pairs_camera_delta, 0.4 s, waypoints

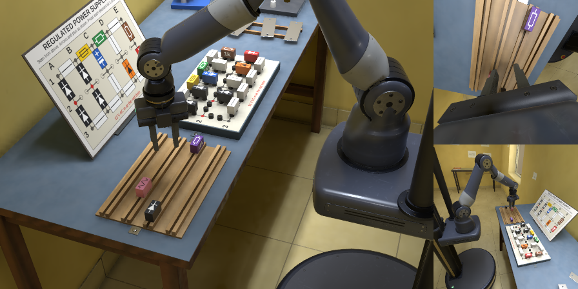R -118 -4 1320, 4 77 63, 97 -17 14, 36. Base. Camera 909, -4 -78 -62

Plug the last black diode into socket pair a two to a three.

position x=-19 y=+73 z=-80 rotation rx=+0.8 ry=+20.7 rz=+16.7
